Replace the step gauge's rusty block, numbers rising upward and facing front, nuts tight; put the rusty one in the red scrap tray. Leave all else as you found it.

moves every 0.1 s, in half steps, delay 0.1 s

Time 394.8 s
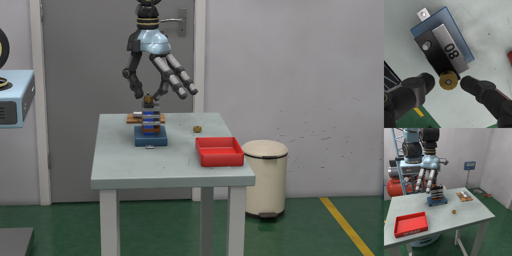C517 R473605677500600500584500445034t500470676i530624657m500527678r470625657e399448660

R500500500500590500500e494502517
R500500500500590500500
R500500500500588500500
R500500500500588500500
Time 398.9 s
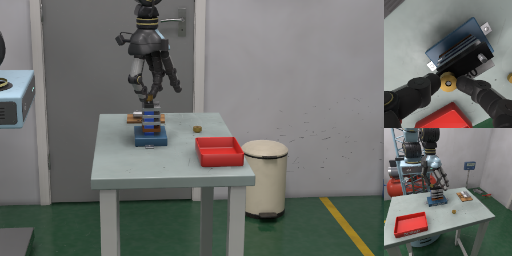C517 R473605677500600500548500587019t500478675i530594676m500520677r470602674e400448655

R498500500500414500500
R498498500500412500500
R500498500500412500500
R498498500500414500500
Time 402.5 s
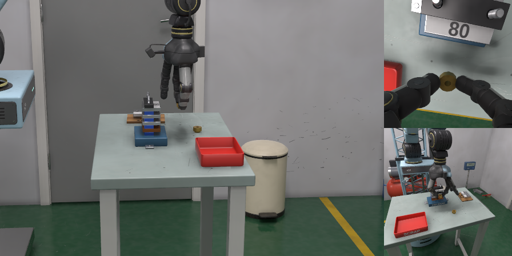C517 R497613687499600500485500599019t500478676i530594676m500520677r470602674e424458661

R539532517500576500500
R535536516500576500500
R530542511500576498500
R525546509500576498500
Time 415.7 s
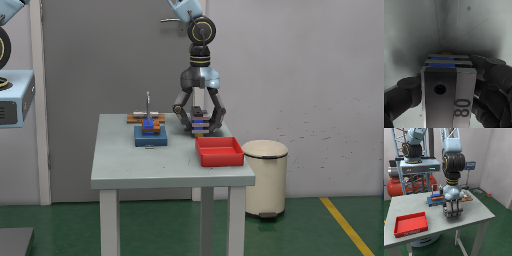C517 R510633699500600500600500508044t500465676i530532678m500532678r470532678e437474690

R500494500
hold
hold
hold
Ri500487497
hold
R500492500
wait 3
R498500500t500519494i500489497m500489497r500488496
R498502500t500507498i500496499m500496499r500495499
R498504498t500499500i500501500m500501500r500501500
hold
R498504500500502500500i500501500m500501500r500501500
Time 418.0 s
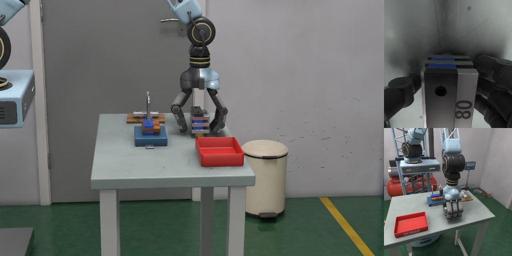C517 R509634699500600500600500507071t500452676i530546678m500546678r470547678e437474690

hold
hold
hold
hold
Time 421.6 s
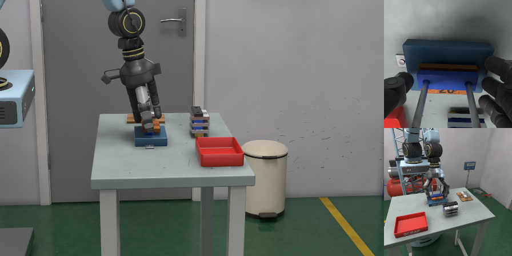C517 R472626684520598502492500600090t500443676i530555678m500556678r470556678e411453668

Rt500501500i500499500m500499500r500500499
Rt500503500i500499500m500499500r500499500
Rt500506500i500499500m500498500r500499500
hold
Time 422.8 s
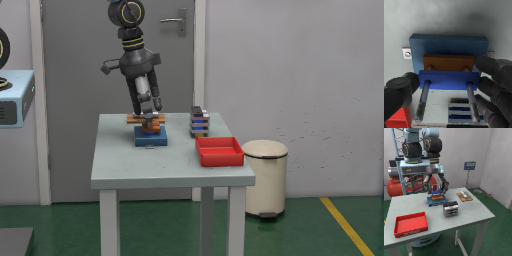C517 R472617684520598502492500600076t500450676i530544678m500549678r470545678e402450665

R500436500
R500436500
R499442506500508500500
R498456520500522500500
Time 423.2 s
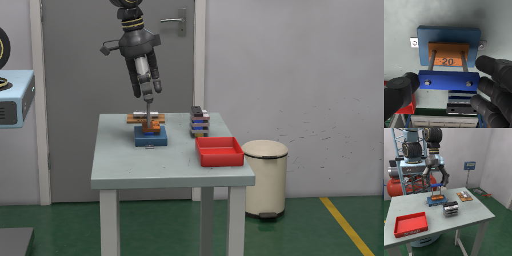C517 R472604684520598502492500600076t500451676i530544678m500549678r470545678e390446657

R497478534500534502500t500508500i500498500m500491500r500498500
R495502550500542502500
R495518558500546500500
R492524564500548500500
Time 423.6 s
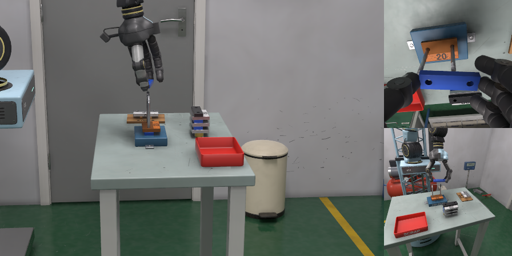C517 R472599690520598497514500599076t500452676i530543678m500551678r470544678e387446658

R491524568500552500500
R492526572502556500500
R491528578502560500500
R489532586502566500500
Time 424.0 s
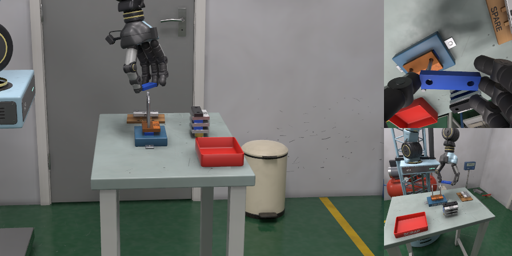C517 R470604704517598490550500587075t500452676i530542678m500551679r470543678e394449670

R490534594500572500500
R490536600500578500500e522542605
R491536596502576500500
R489534586502568498500
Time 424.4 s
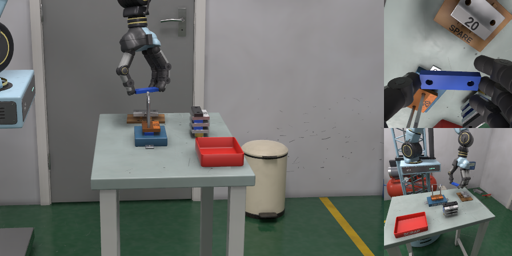C517 R468611723510598482586501550075t500452676i530542678m500551679r470543678e400456690

R493532562502556498500
R496532538502542500500
R499526516502526500500
R502514502
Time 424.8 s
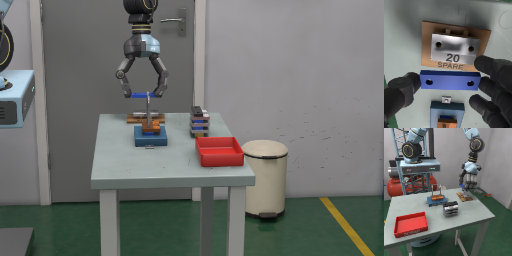C517 R466618738502598480599500510075t500452676i530542678m500551679r470543678e403464704

hold
hold
R500500500500500500500
hold
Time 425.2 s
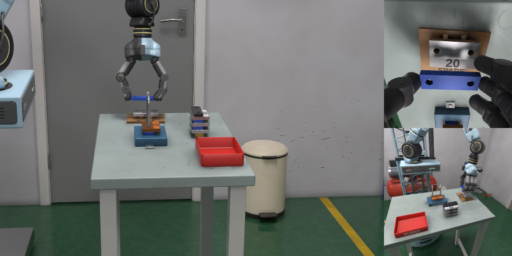C517 R466620738501598480600500506075t500452676i530542678m500551679r470543678e404465706

R502510509
R504522517500502500500
R505532524
R505534524500502500500
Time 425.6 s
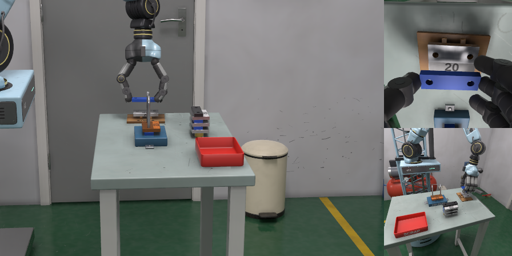C517 R466622740501598480600500505075t500452676i530542678m500551679r470543678e405467708

R503532515
R503524507
R500514500
hold
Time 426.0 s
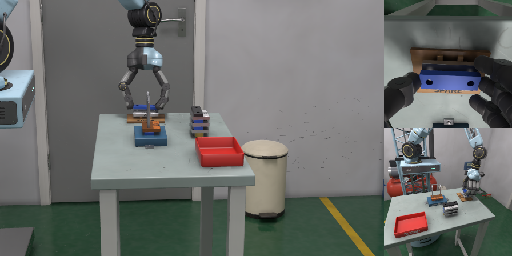C517 R467629743501598480600500504075t500452676i530542678m500551679r470543678e408471713

hold
hold
R500500500
R500502500
R500506500
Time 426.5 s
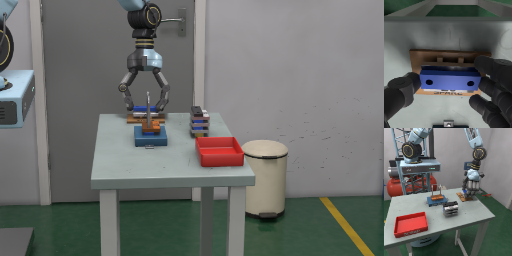C517 R467630743501598480600500504075t500452676i530542678m500551679r470543678e408471714

R500506500
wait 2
Rt500504500m500492500
Rt500501500m500497500
Rt500499500m500501500
Ri500501500r500501500
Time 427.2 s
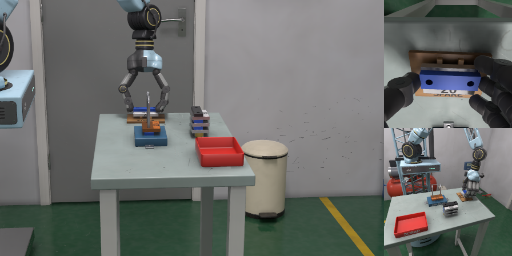C517 R467630743501598480600500504078t500451676i530542678m500552679r470543678e408472714

Rt500499500i500502500m500501500r500502500
Rt500499500m500501500
Rt500497500i500504500m500503500r500504500
Rt500493500i500509500m500507500r500509500
Rt500493500i500511500m500507500r500510500
Rm500504500
hold
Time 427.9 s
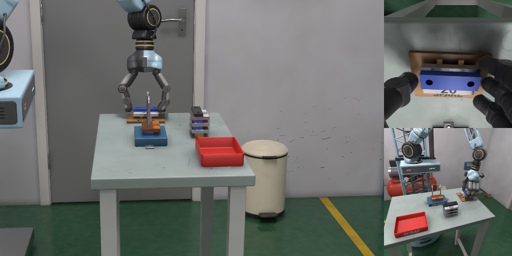C517 R467630743501598480600500504089t500446676i530550678m500558679r470551678e408472714

Rm500498500
hold
Rm500497500
Rm500497500
hold
R500496498
R500478498
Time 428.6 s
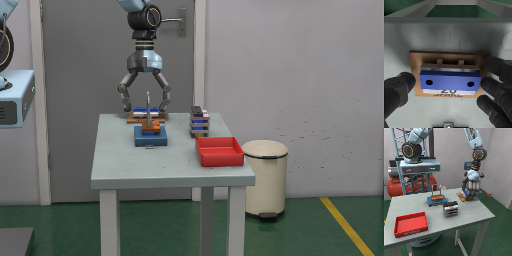C517 R467630743501598480600500504089t500444676i530554678m500556679r470554678e408472714

R501458496
R502448482502500500500
R504452462504500501500
R508456436506500499500
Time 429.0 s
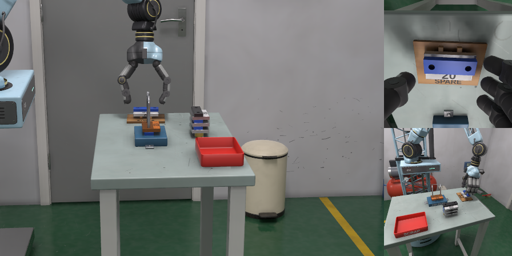C517 R467622741501598481600500504089t500444676i530554678m500556679r470554678e406468710

R511458414508498500500
R513454394510498500500
R516450381510498502500
R515446374510498502500
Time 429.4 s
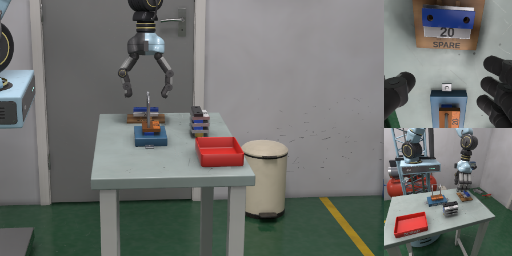C517 R470613722501599488600499505089t500444676i530554678m500556679r470554678e404459693

R515446374510498502500
R514450382510498502500
R513456392508498502500
R511466412506500501500
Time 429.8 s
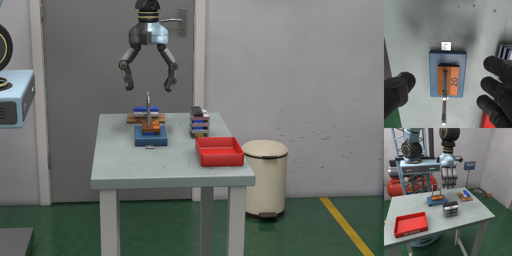C517 R473602697500600496600500507089t500444676i530554678m500556679r470554678e399450672

R509482432504500501500
R505514460502500500500
R504544482502500500500
R503572497
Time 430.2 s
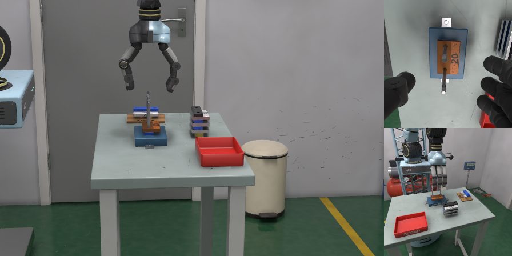C517 R474601685500600500600500507089t500444676i530554678m500556679r470554678e396448663

R500590498
R498596500e569532550
R500588500
R500568502
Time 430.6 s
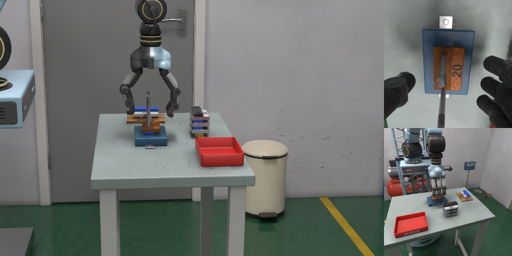C517 R474620684499600500600501507089t500444676i530555678m500556679r470554678e409453672

R500546500
R498522500
hold
R500500500
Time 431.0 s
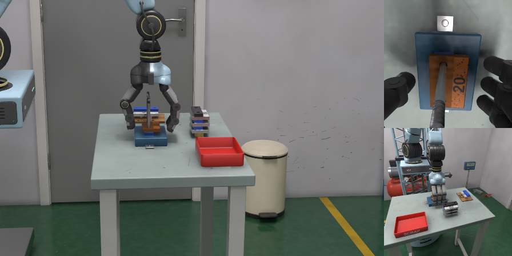C517 R474628684500600500600500507089t500444676i530555678m500556679r470554678e418458676

hold
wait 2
Rt500503500i500496500m500497500r500497500
Rt500506500i500493500m500494500r500493500
Rt500510500i500490500m500491500r500490500
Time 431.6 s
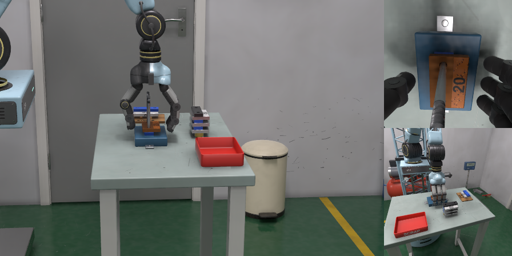C517 R475628685500600500600500507088t500444676i530554678m500555679r470554678e418458676

Rt500511500i500489500m500489500r500488500
Rt500511500i500488500m500488500r500488500
Rt500512500i500488500m500488500r500488500
Rt500512500i500488500m500488500r500488500
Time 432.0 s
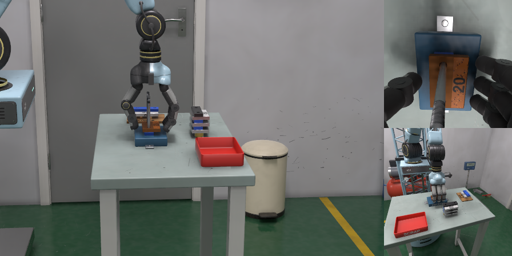C517 R475628685500600500600500507067t500454676i530542678m500544679r470542678e418458676

Rt500512500i500488500m500488500r500488500
Rt500512500i500495500m500488500r500499500
Rt500502499i500499499m500499499r500499499
Rt500507498i500497499m500497499r500496499
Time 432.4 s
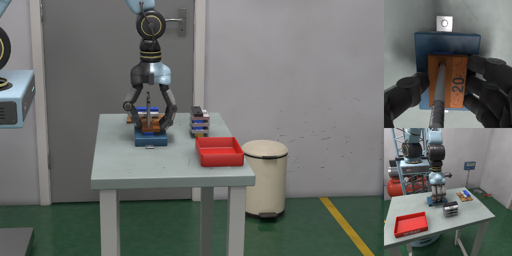C517 R475628685500600500600500507046t500464677i530533679m500533679r470534679e418458676

Rt500513496i500493498m500494497r500491498
Rt500518495i500490498m500490498r500489498
Rt500517495r500490498
Rm500491498
hold
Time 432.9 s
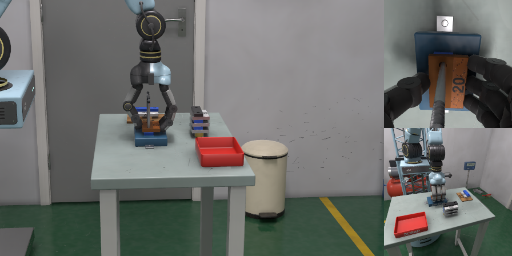C517 R475628685500600500600500507045t500465676i530532678m500533679r470533678e418458676

R500488500
R500470498
R498452498
R498444498
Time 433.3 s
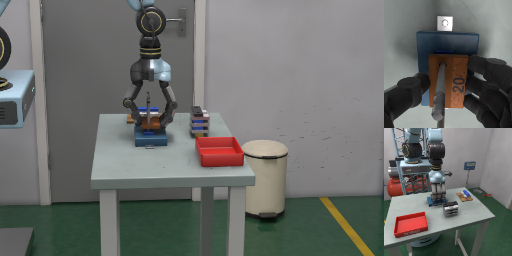C517 R475624684500600500600500507045t500465676i530532678m500533679r470533678e416457675

R500440500
R500436500
R500438500
R500440500
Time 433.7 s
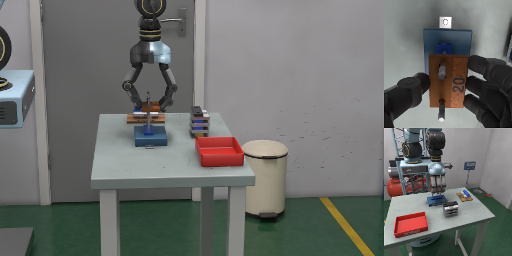C517 R475612684500600500600500507045t500465676i530532678m500533679r470533678e406452670

R500442500
R500442498500506500500
R510454492500516500500
R525474481500526500500
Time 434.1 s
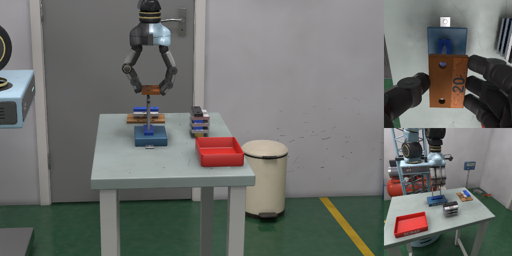C517 R475600684500600500600500504045t500465676i530532678m500533679r470533678e397448664

R544496469500538502500
R559514454500550502500
R574522445500562500500
R582526436498570500500
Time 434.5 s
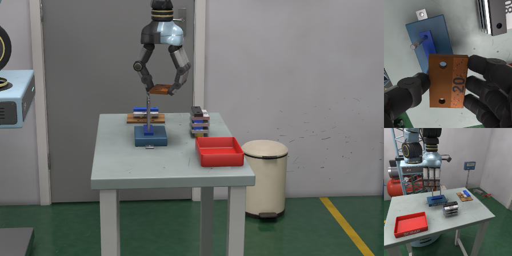C517 R485600677499600500596501474045t500465676i530532678m500533679r470533678e401449665

R589528431498574500500e578534538
R591530430500576498500e582540536
R589528430500576498500e581544530
R589526431498576498500e583548524
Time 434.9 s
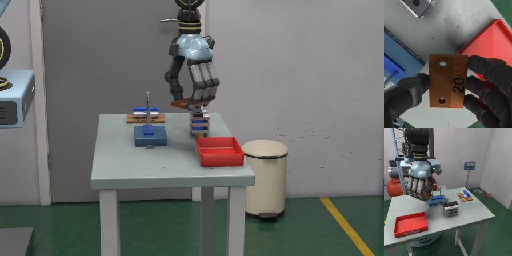C517 R503607662499600500568501427045t500465676i530532678m500533679r470533678e418457672

R584526435498572498500e579550522
R576524443498564498500
R559518454498550498500
R542512468500536498500
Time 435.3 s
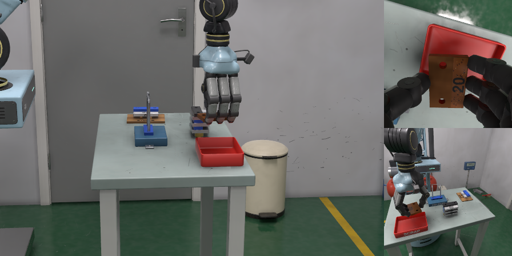C517 R520612649499600500525500403045t500465676i530532678m500533679r470533678e435467677

R523506480500522498500
R508500492
R500498500
hold
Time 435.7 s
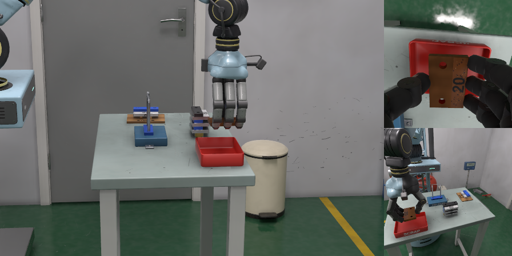C517 R525614646500600500511500401045t500465676i530532678m500533679r470533678e441472678

hold
R489518502500502500500
R479540504500504500500
R479560504500504500500
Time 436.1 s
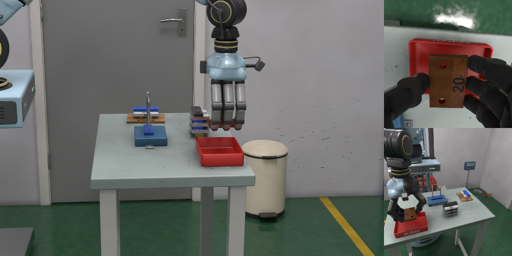C517 R523616646500600500511500401045t500465676i530532678m500533679r470533678e441472678

R487566503500504500500
R494560501
R498548500
R500534500
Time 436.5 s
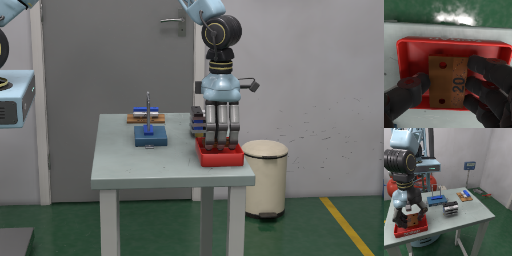C517 R521630647500600500508500400045t500465676i530532678m500533679r470533678e446477679

R498526500
R500512500
hold
hold
